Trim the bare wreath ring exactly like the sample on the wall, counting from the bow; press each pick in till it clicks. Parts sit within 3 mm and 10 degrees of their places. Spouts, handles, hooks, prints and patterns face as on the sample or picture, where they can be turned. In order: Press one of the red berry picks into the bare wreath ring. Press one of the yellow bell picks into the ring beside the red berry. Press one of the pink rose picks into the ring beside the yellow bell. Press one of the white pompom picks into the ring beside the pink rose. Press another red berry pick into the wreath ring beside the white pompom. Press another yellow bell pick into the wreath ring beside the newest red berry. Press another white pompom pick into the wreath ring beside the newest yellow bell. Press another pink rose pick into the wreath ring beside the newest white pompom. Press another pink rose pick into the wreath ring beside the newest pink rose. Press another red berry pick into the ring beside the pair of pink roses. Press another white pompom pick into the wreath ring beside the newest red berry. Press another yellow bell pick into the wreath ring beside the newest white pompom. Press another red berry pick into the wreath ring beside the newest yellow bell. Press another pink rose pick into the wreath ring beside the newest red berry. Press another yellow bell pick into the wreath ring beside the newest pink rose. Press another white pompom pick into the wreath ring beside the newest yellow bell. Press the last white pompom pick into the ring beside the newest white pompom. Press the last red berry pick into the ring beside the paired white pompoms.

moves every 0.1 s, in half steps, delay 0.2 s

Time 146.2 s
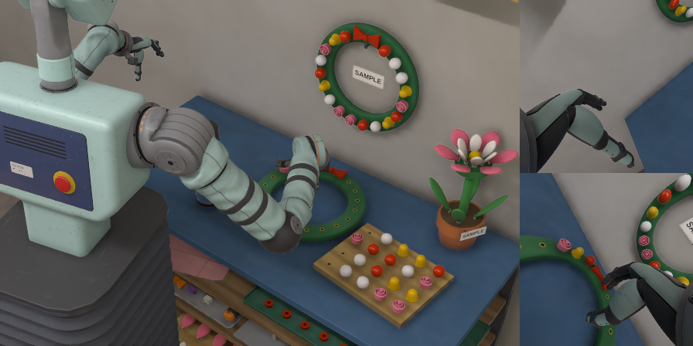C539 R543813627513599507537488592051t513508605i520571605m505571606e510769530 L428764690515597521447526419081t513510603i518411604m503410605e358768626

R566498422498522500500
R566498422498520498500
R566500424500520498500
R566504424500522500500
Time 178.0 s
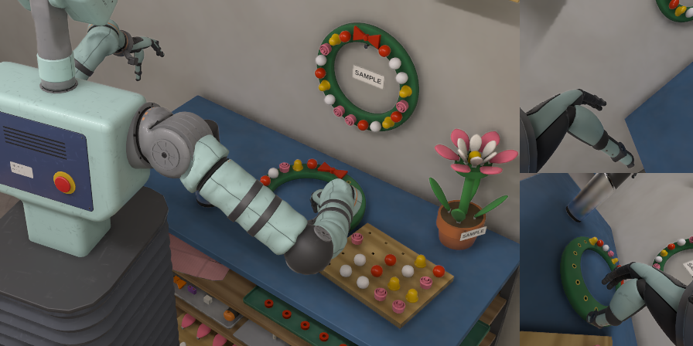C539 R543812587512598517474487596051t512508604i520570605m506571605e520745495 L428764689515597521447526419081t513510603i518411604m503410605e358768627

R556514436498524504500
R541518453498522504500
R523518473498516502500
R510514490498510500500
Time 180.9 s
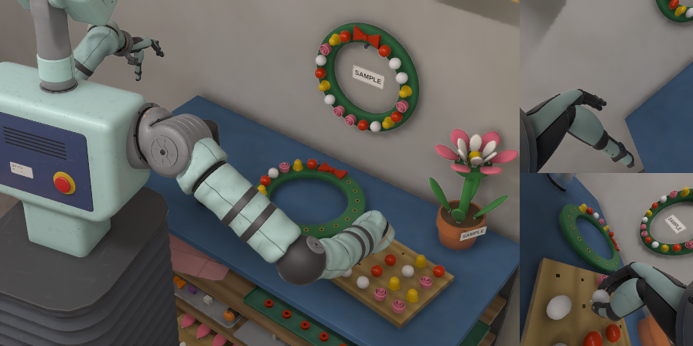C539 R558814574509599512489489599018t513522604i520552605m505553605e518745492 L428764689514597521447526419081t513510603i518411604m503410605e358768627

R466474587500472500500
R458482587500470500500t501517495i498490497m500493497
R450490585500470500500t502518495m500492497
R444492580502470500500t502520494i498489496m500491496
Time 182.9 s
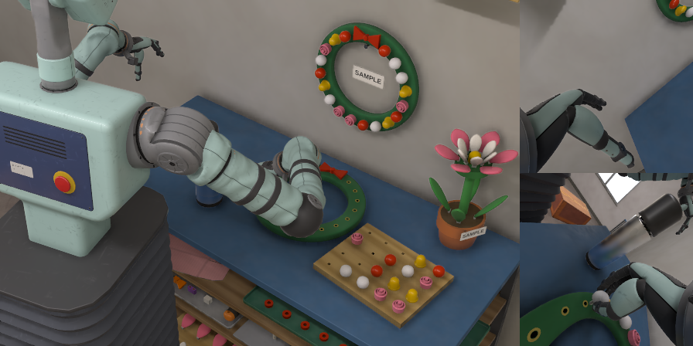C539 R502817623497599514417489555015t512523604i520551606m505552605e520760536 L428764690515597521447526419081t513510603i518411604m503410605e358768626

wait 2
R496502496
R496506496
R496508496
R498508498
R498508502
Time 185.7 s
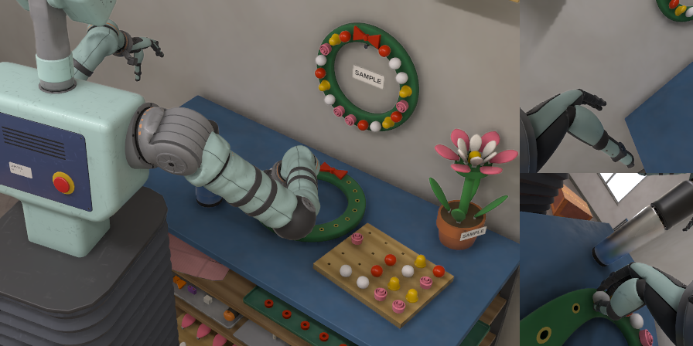C539 R501824623496599514417489554012t512525604i520548605m504550604e517763537 L428764690514597521447526419081t513510603i518411604m503410605e358768627

hold
R498500498500500500500t503522492i498489496m500490496
R498498498t500501500i500499500m500499500
R498496498t500499500i500501500m500501500
R498494498t500499500i500501500m500501500
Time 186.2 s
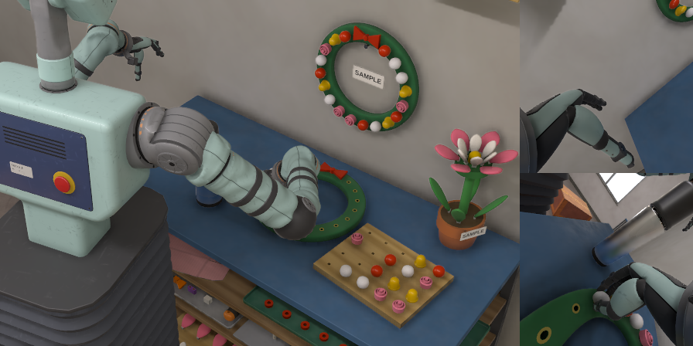C539 R501824623496599514417489554014t512523604i520549606m503550605e517762537 L428764690515597521447526419081t513510603i518411604m503410605e358768627

R498482498t500500499i500502499m500501499
R500468496500502500500t500499499i500502499m500502499
R514454488500512500500t501495499i499510499m501508499
R533452477500522500500t501490500i500515500m501514500
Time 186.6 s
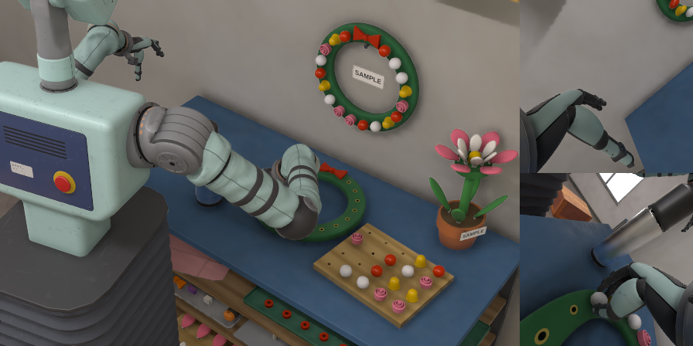C539 R501821623496599514417489555019t511521604i520552605m504553605e518761536 L428764690514597521447526419081t513510603i518411604m503410605e358768627

R557462464500526500500t501487501i500517501m501517501
R575476454500530500500t501491501m501511501
R583486448500532502500i500506500
R585492446500532500500m501502500
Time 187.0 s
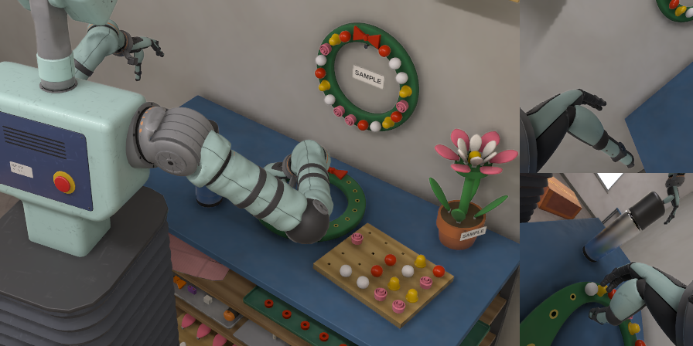C539 R514813615500599514430489570047t512509605i520569606m505569605e523755525 L428764689515597521447526419081t513510603i518411604m503410605e358768626

R583496446500530500500
R583498448500530500500
R585500448500532498500
R585500448500532498500
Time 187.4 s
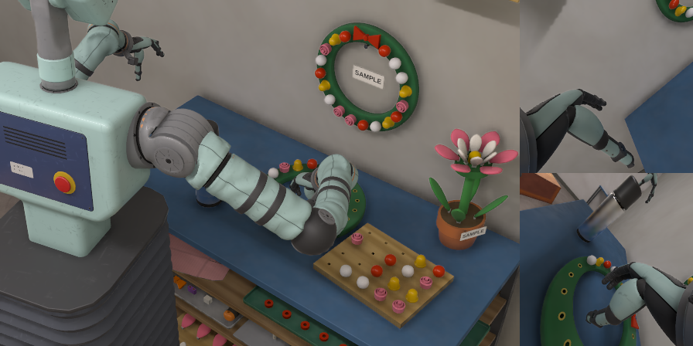C539 R535812602502599514451489586051t513507605i520571605m506571605e524751513 L428764689515597521447526419081t513510603i518411604m503410605e358768627

R583502448500532500500
R581508448500530500500
R567514456500528498500
R549516469500524498500
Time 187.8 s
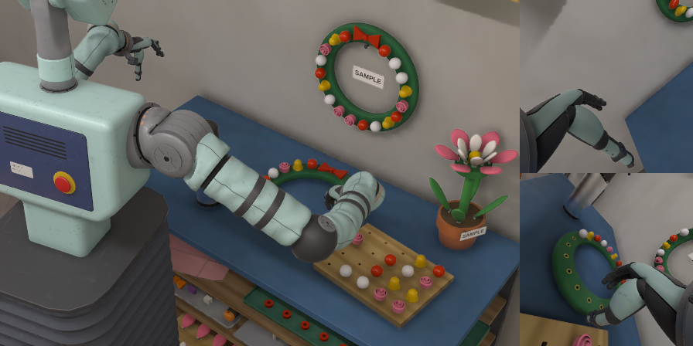C539 R552814592505599514470489595051t513507605i520571605m506571605e523749507 L428764689515597521447526419081t513510603i518411604m503410605e358768627

R526516483500518498500
R510514494500510498500
hold
R498498498500502500500
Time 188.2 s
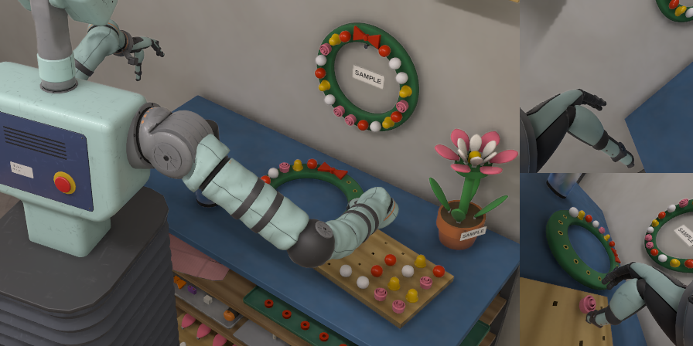C539 R559818588507599513483489598051t513507605i520571605m506571605e522750506 L428764690514597521447526419081t513510603i518411604m503410605e358768627

hold
hold
R498510500t500502500i500497500m500497500
R498522500t500504500i500495500m500495500
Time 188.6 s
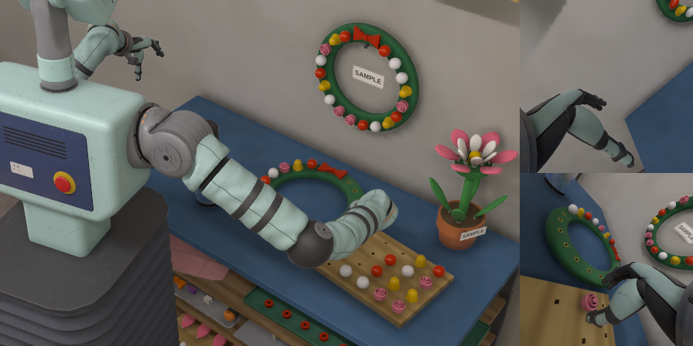C539 R559818588507599513484489598051t513507605i520571605m506571605e522750506 L428764690514597521447526419081t513510603i518411604m503410605e358768627

R498524500t500504500i500495500m500495500
R498520500t500504500i500495500m500495500
R498512500t500504500i500495500m500495500
R498504498t500504500i500495500m500495500
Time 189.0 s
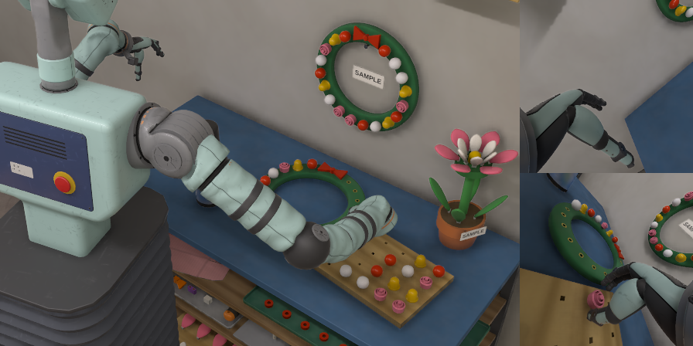C539 R559824588507599513484489598042t513511605i520566605m506566605e520754508 L428764690514597521447526419081t513510603i518411604m503410605e358768627

Rt500504500i500495500m500495500
Rt500504500i500495500m500495500
R498496500t500505500i500495500m500495500
Rt500505500i500495500m500495500
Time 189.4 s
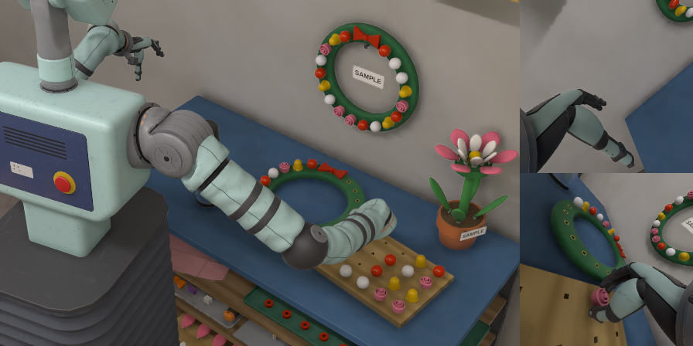C539 R559825588507599513484489598031t513515605i520559605m506560605e520755509 L428764689514597521447526419081t513510603i518411604m503410605e358768627

Rt500505500i500495500m500495500
Rt500505500i500495500m500495500
R498494498t500504499i499498499m500498499
R498488498t501513496i499495498m500495497
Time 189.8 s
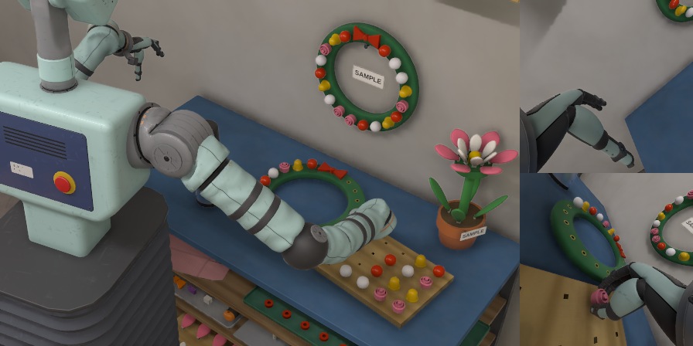C539 R560825588507599513484489598023t513519605i520555606m506555606e520755509 L428764690514597521447526419081t513510603i518411604m503410605e358768627

R498478498t501521493i498491497m499492496
R498464502500502500500t502523493i499490497m499490496
R492450514500510500500i498489497m499489496
R483442530498520498500i498489497
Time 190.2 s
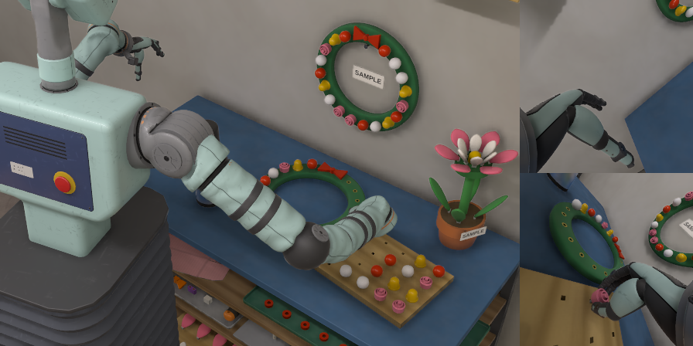C539 R560821588508599513485489598018t513523604i520554605m505554605e521752507 L428764689514597521447526419081t513510603i518411604m503410605e358768627

R465452555498528500500
R450464575500530500500t501519493e517488526
R436476582502532500500e491532532
R426486576502532500500e467568535
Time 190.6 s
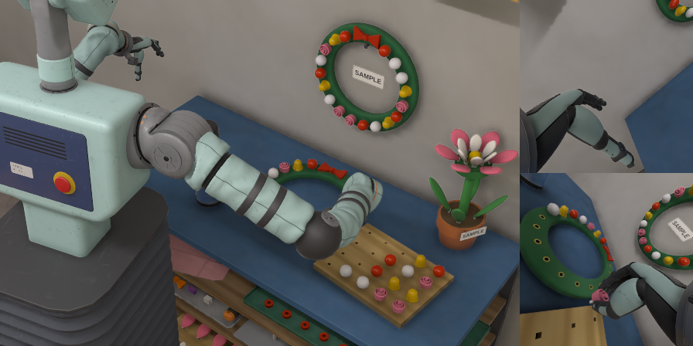C539 R553811599510599510503490599015t514525604i519552605m505552604e526745508 L428764689514597521447526419081t513510603i518411604m503410605e358768626

R418490564502534500500e447586537
R409492551502534500500e433588538
R403494535502534500500t500517494i499490496
R396500519500532500500
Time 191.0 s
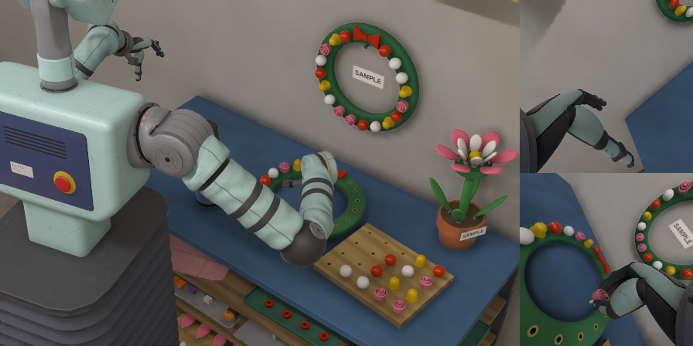C539 R535810614512599508527489596013t514526604i519552605m505552604e515762515 L428764690514597521447526419081t513510603i518411604m503410605e358768626

R396506503500532500500
R400512493500532498500
R418518486500530498500
R442522488500524500500
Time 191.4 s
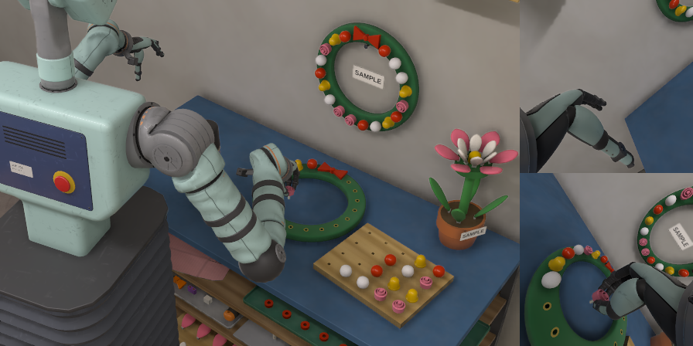C539 R513811615514599505550489586013t513526604i519551604m505552604e494777519 L428764690514597521447526419081t513510603i518411604m503410605e358768626

R468522491500514500500
R488520496500506500500
R498510498
hold
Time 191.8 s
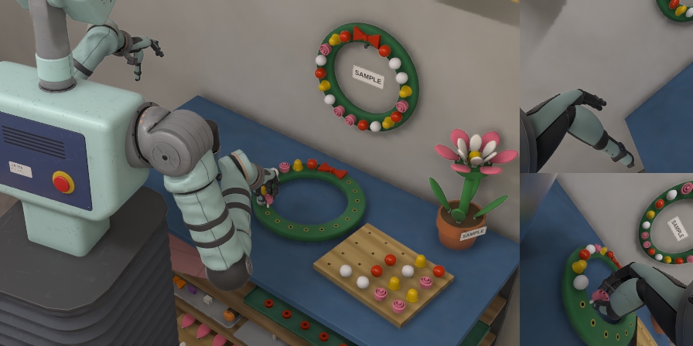C539 R505816614514599503560489579013t513526604i519551604m505552604e483781520 L427764690515597521447526419081t513510603i518411604m503410605e358768626

Rt499517494
hold
hold
hold
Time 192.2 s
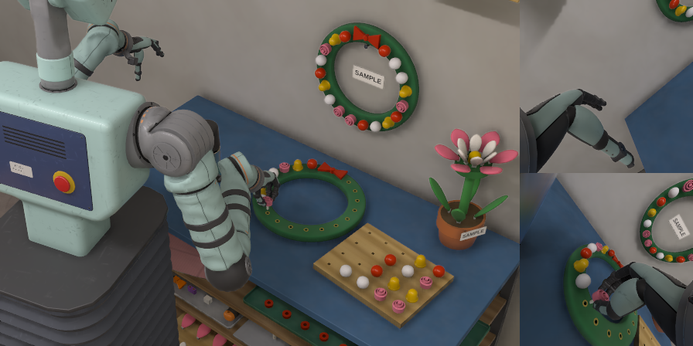C539 R505817614514599503560489579013t512526604i519551604m505552604e483781519 L427764690515597521447526419081t513510603i518411604m503410605e358768626

hold
hold
R496502500
R494508502
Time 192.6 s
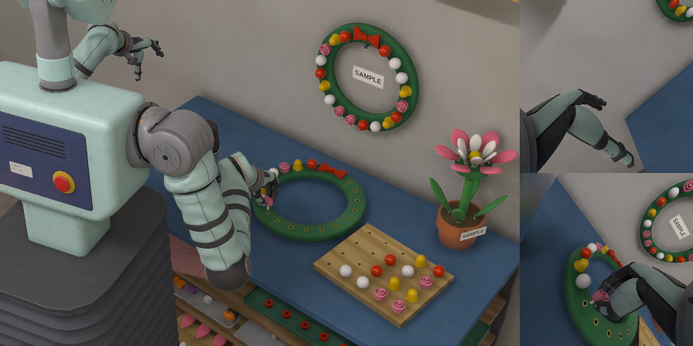C539 R505817614514599503560489579013t512526604i519551604m505552604e483781519 L428764690515597521447526419081t513510603i518411604m503410605e358768626

R496510500
R498508498
R500508500
R502508500
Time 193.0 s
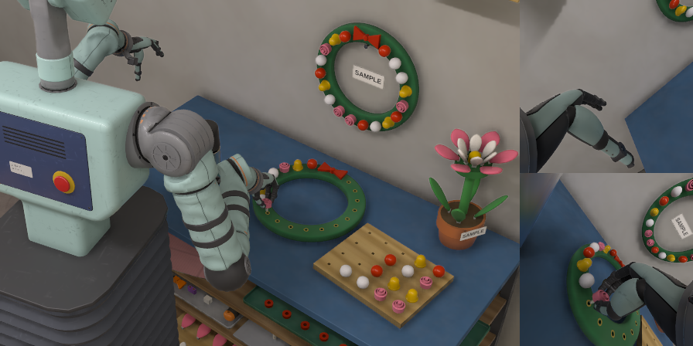C539 R504819614514599503560489579013t512526604i519551604m505552604e483782520 L427764690515597521447526419081t513510603i518411604m503410605e358768626

R502508500
R498508498
hold
hold
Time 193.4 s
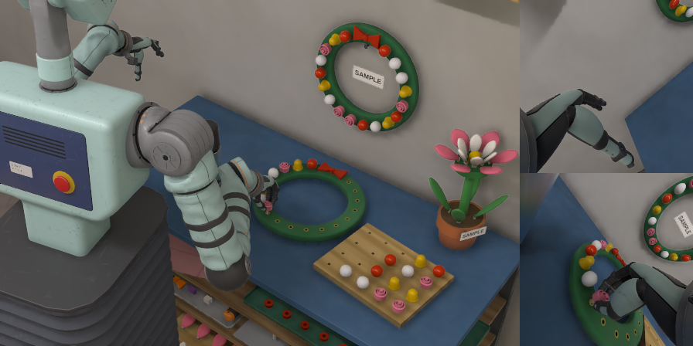C539 R505822614514599503560489579013t511526604i519551604m505552604e483781520 L428764690515597521447526419081t513510603i518411604m503410605e358768626

hold
R500500498t504527488i499487495m500487494
R500504498t505534482i498482493m500483491
R498508498t505535481i498482492
R498508500t506536480i497481491m500481490
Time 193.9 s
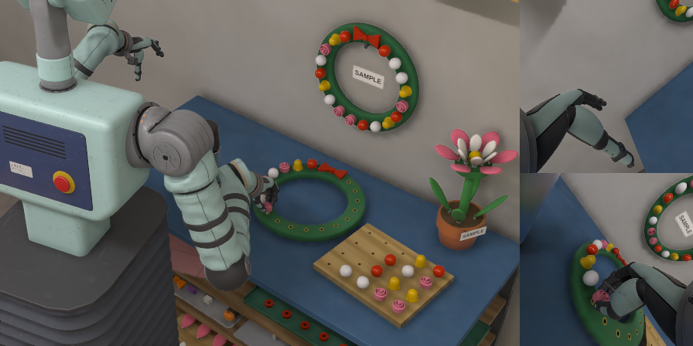C539 R505822614514599503560489579012t511526603i520551604m505551604e483781520 L428764690515597521447526419081t513510603i518411604m503410605e358768626

R500510500i495482492m504483491
R500510498
R498510498e506500502
R496514500e506500502
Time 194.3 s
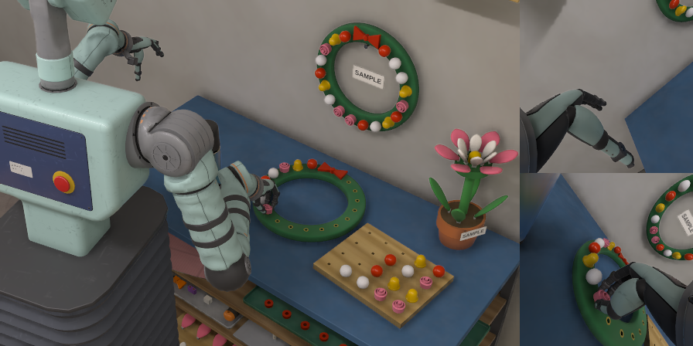C539 R505824614515599503560488579008t513528603i524548604m505550604e483781520 L428764689515597521447526419081t513510603i518411604m503410605e358768626

R496518500e502500502
R498498500500500500500t505535479i492486493
hold
hold
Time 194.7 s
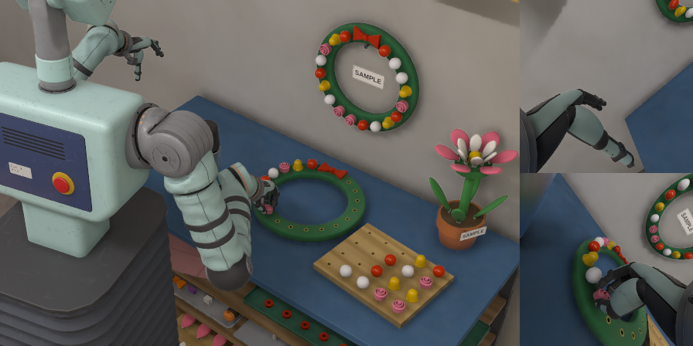C539 R505824614515599504561488578008t513528603i525547604m505551604e484781520 L427764689515597522447526419081t513510603i518411604m503410605e358768626

hold
hold
R498500500
R496500500t504527487i493488494m499485492
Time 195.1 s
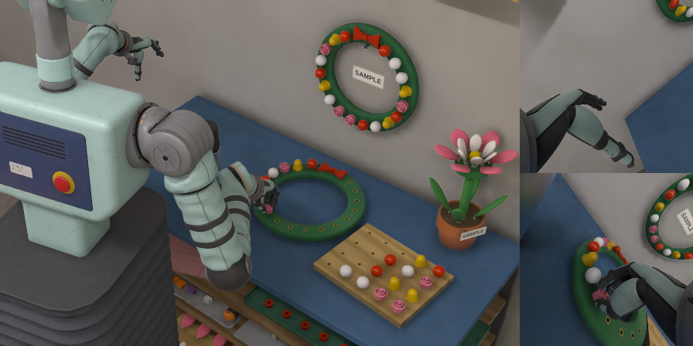C539 R505824614515599503561488578008t513528603i524548604m506551604e483781520 L427764690515597521447526419081t513510603i518411604m503410605e358768626

Rt501510497i497496499m500495498
R496498500t500499500i501500500m499500500
R496496500t500499500i502500500m499501500
Rt500499500i502501500m499501500
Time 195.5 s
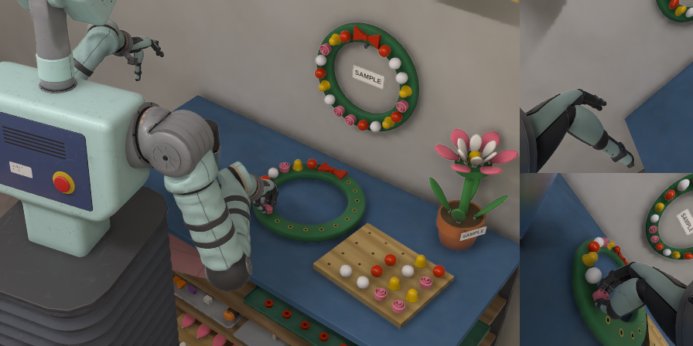C539 R505824614515599503561488578011t512527603i522549605m507552605e483781520 L428764690515597521447526419081t513510603i518411604m503410605e358768626

R496494498t501499499i501502499m500501499 L498498498
R496492498t501496500i501506500m500505500
R498480500t501489501i500513500m500511500
R500464498500500500500t501484501i497518500m500518499
